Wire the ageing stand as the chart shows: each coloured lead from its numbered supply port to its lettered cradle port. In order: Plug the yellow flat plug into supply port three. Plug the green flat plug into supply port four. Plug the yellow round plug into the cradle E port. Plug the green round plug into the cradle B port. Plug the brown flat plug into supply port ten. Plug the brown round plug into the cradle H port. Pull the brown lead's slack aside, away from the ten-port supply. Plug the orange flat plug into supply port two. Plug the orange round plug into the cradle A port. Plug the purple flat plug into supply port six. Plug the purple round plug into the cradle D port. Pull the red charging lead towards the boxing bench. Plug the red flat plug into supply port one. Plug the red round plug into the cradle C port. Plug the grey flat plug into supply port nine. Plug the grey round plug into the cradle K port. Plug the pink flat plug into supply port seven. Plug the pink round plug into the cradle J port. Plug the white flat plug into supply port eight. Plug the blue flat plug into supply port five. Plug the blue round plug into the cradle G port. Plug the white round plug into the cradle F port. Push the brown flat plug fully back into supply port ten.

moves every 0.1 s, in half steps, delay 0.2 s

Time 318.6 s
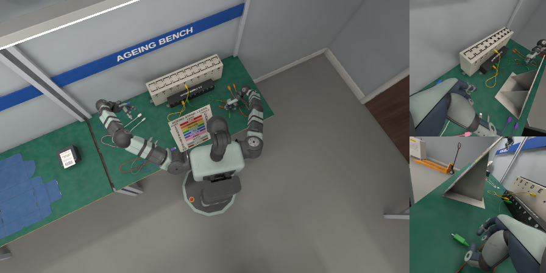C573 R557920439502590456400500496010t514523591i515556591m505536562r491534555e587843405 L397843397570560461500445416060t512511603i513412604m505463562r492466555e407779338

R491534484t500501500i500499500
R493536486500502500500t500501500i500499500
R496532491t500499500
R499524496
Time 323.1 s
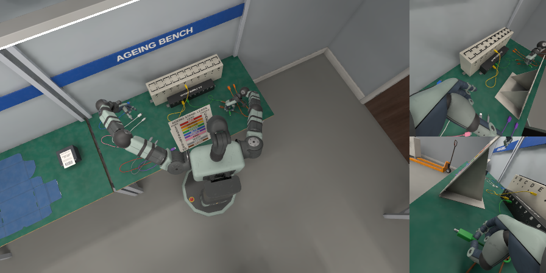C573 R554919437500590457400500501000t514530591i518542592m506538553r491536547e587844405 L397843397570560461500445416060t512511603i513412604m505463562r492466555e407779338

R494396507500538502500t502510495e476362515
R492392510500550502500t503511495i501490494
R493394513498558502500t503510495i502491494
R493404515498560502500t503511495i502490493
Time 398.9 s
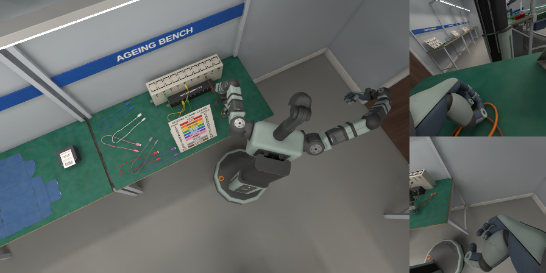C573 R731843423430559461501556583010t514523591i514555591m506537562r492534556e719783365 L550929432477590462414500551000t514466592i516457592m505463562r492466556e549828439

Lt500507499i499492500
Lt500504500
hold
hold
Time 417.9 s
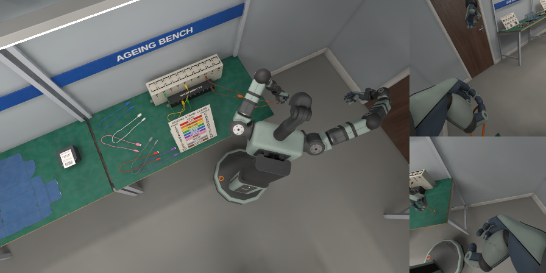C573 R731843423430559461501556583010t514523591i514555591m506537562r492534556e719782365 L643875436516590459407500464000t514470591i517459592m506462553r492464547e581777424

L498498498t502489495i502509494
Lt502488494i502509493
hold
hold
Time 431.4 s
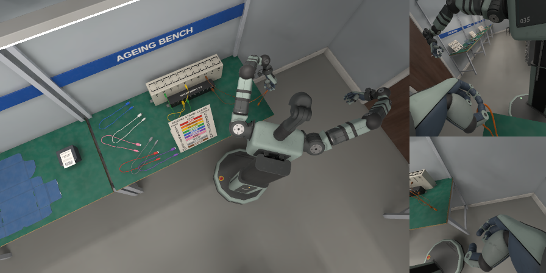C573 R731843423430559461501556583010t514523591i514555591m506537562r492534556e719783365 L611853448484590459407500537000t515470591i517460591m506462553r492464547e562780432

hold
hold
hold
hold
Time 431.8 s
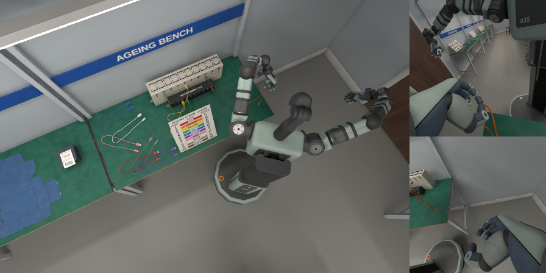C573 R731843423430559461501556583010t514523591i514555591m506537562r492534556e719783365 L611853448484590459407500537000t515470591i517460591m506462553r492464547e562780432

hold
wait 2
L503510493
L508522490
L513534487500502500500
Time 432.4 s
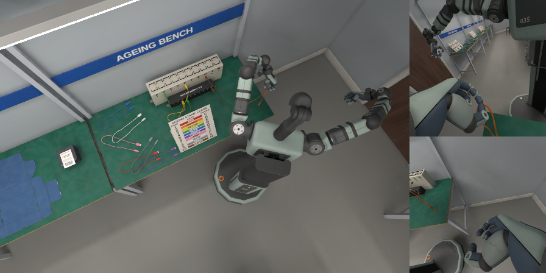C573 R731843423430559461501556583010t514523591i514555591m506537562r492534556e719783365 L612853448484590459407500537000t515470591i517460591m506462553r492464547e562780432

L517544486500504500500
L518554481500504500500
L517562478500506500500
L513564475502506500500
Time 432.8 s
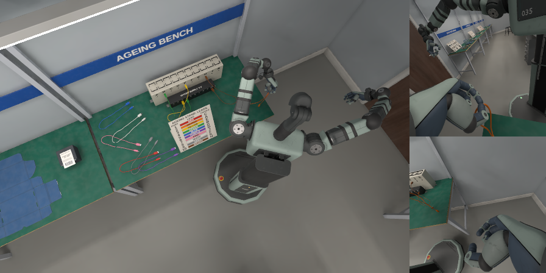C573 R731843423430559461501556583010t514523591i514555591m506537562r492534556e719783365 L615860446483590459408500538000t515470591i517460591m506462553r492464547e566783432

L506564474502506500500
L496564472
L486564472500502498500
L475560471500502498500
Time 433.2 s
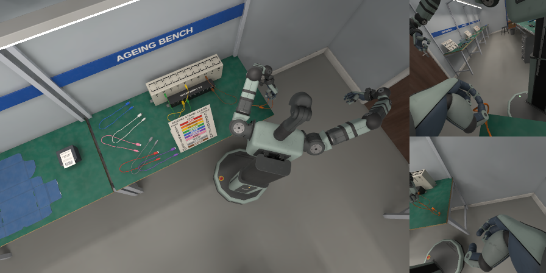C573 R731843423430559461501556583010t514523591i514555591m506537562r492534556e719782365 L618876441481590460410500543000t515470591i517460591m506462553r492464547e575791433

L469556470500504500500
L462552470502504500500
L458550468502506500500
L456548467500508500500
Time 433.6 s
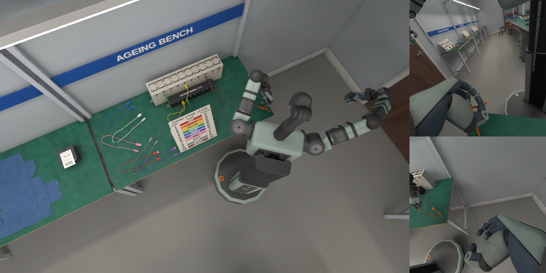C573 R731843423430559461501556583010t514523591i514555591m506537562r492534556e719782365 L614888436480590460410500544000t515470591i517460591m506462553r492464547e577795434

L452544470500508500500
L450542470500508500500
L450542470500510500500
L448542469500510500500
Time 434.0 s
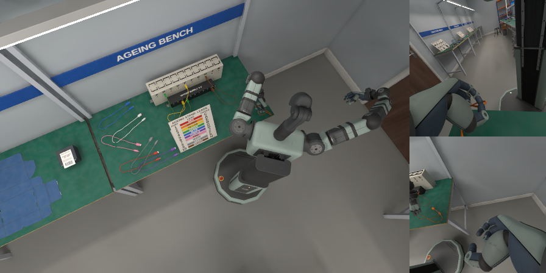C573 R731843423430559461501556583010t514523591i514555591m506537562r492534556e719782365 L604899429478590462413500549000t515470591i517460591m506462553r492464547e579800434

L448540469500508500500
L446538469500508500500
L446538469500508500500
L446538471500508500500
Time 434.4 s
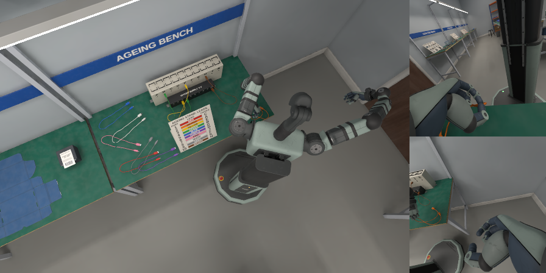C573 R731843423430559461501556583010t514523591i514555591m506537562r492534556e719782365 L593909423476590463417500555000t515470591i517460591m506462553r492464547e580805435

L446538471500508500500
L446538471500506500500
L449538473502504500500
L453534476
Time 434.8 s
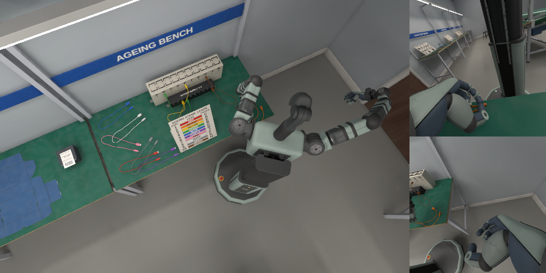C573 R731843423430559461501556583010t514523591i514555591m506537562r492534556e719783365 L580919415473590465421500561000t515470591i517460591m506462553r492464547e578815436

L461528480
L470522484500502500500
L479516488
L488508494
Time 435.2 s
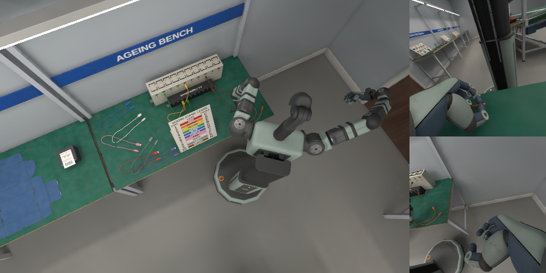C573 R731843423430559461501556583010t514523591i514555591m506537562r492534556e719783365 L571926411473590466421500562000t515470591i517460591m506462553r492464547e576821437

L495502497
L498500498
hold
hold
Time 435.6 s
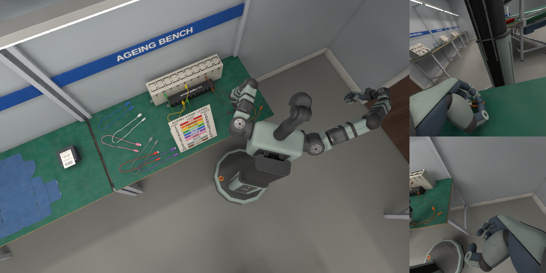C573 R731843423430559461501556583010t514523591i514555591m506537562r492534556e719783365 L569928410472590466422500562000t515470591i517459591m506462553r492464547e575822437

hold
hold
hold
hold
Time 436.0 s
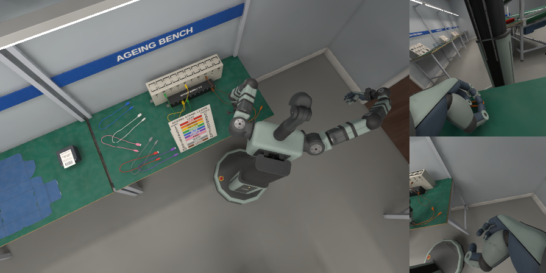C573 R731843423430559461501556583010t514523591i514555591m506537562r492534556e719783365 L569928410472590466422500562000t515470591i517459591m506462553r492464547e575822437

L498484500500494500500
L500466502500488500500
L503452503500474500500
L504446507500458500500
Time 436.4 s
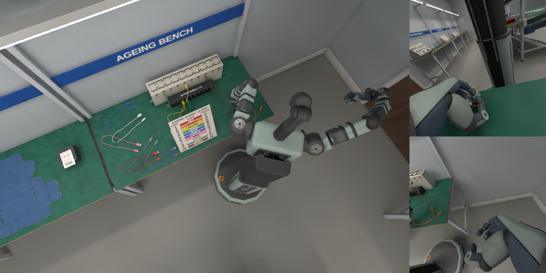C573 R731843423430559461501556583010t514523591i514555591m506537562r492534556e719783365 L569926410473590465421500561000t515470591i517460591m506462553r492464547e575821437

L507450511500448500500
L507456511500444500500
L507462511500442498500e448470506
L507466511500442500500
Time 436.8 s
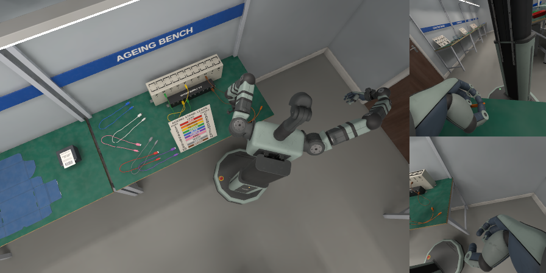C573 R731843423430559461501556583010t514523591i514555591m506537562r492534556e719783365 L571914412486590458405499531000t515470591i517460591m506462553r492464547e564808440

L508468510500444500500
L508468510500444500500
L506470509500442500500
L506472509500442500500
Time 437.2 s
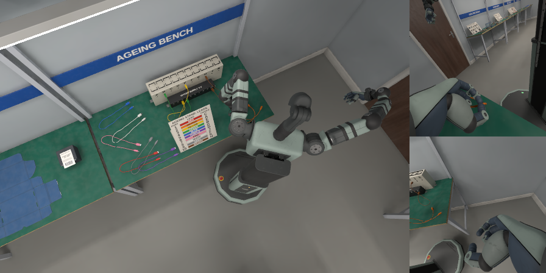C573 R731843423430559461501556583010t514523591i514555591m506537562r492534556e719783365 L573908414503590456400500492000t515470591i517460591m506462553r492464547e556803440

L508474510500444498500
L508474510500444498500
L506478509500452500500
L506482507500464500500
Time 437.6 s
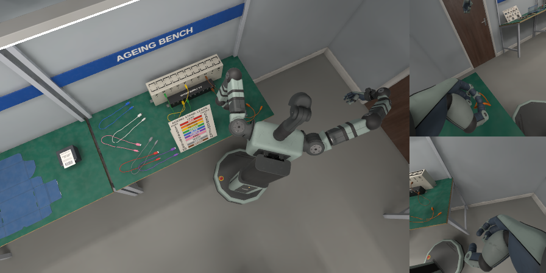C573 R731843423430559461501556583010t514523591i514555591m506537562r492534556e719783365 L576902417522590462413500450000t515470591i517459591m506462553r492464547e546799439

L503488503500480500500
hold
hold
L498500498500500500500
